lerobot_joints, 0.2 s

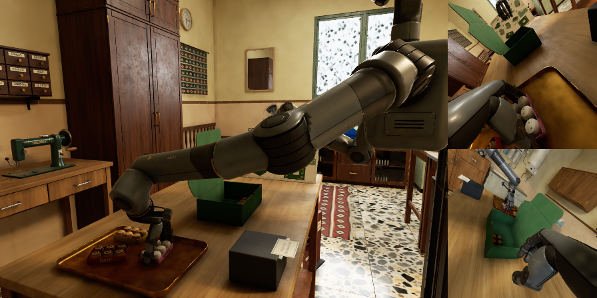R joints 7 28 11 115 67 -90 -42, 515 -275 170, 9 14 -99, 52 84 17, 28, tips 17 24 124, 26 69 125, 6 69 124, -15 69 121. L joints 41 50 -42 58 104 -65 -84, 616 335 20, 8 0 -100, -21 98 -1, 95, tips 17 9 123, 29 -102 125, 6 -102 125, -17 -99 121. Torso joints 693. Camera 149 899 400, 42 -89 -15, -91 -42 -1
{"right_j1.pos": 6.5, "right_j2.pos": 27.8, "right_j3.pos": 10.9, "right_j4.pos": 115.0, "right_j5.pos": 66.9, "right_j6.pos": -90.4, "right_j7.pos": -41.9, "right_grip.pos": 29, "right_thumb_x.pos": 17.1, "right_thumb_y.pos": 24.4, "right_thumb_z.pos": 123.8, "right_index_x.pos": 25.5, "right_index_y.pos": 69.0, "right_index_z.pos": 124.7, "right_middle_x.pos": 5.6, "right_middle_y.pos": 69.2, "right_middle_z.pos": 124.5, "right_ring_x.pos": -14.6, "right_ring_y.pos": 69.4, "right_ring_z.pos": 120.7, "left_j1.pos": 40.6, "left_j2.pos": 50.3, "left_j3.pos": -42.0, "left_j4.pos": 58.4, "left_j5.pos": 103.9, "left_j6.pos": -64.8, "left_j7.pos": -83.9, "left_grip.pos": 99, "left_thumb_x.pos": 16.7, "left_thumb_y.pos": 9.0, "left_thumb_z.pos": 123.0, "left_index_x.pos": 28.7, "left_index_y.pos": -102.3, "left_index_z.pos": 124.5, "left_middle_x.pos": 5.6, "left_middle_y.pos": -101.8, "left_middle_z.pos": 124.8, "left_ring_x.pos": -17.3, "left_ring_y.pos": -99.3, "left_ring_z.pos": 121.3, "t1.pos": 693.4}

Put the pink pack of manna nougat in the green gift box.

{"right_j1.pos": 6.6, "right_j2.pos": 27.8, "right_j3.pos": 10.9, "right_j4.pos": 114.9, "right_j5.pos": 66.8, "right_j6.pos": -90.4, "right_j7.pos": -41.9, "right_grip.pos": 30, "right_thumb_x.pos": 17.1, "right_thumb_y.pos": 24.3, "right_thumb_z.pos": 123.8, "right_index_x.pos": 25.9, "right_index_y.pos": 69.8, "right_index_z.pos": 124.5, "right_middle_x.pos": 5.6, "right_middle_y.pos": 69.7, "right_middle_z.pos": 124.5, "right_ring_x.pos": -14.9, "right_ring_y.pos": 69.5, "right_ring_z.pos": 121.0, "left_j1.pos": 40.6, "left_j2.pos": 50.3, "left_j3.pos": -42.1, "left_j4.pos": 58.3, "left_j5.pos": 103.9, "left_j6.pos": -64.8, "left_j7.pos": -83.9, "left_grip.pos": 83, "left_thumb_x.pos": 17.5, "left_thumb_y.pos": -1.5, "left_thumb_z.pos": 125.8, "left_index_x.pos": 27.9, "left_index_y.pos": -96.4, "left_index_z.pos": 126.1, "left_middle_x.pos": 5.6, "left_middle_y.pos": -101.0, "left_middle_z.pos": 124.8, "left_ring_x.pos": -17.3, "left_ring_y.pos": -97.6, "left_ring_z.pos": 121.7, "t1.pos": 693.4}
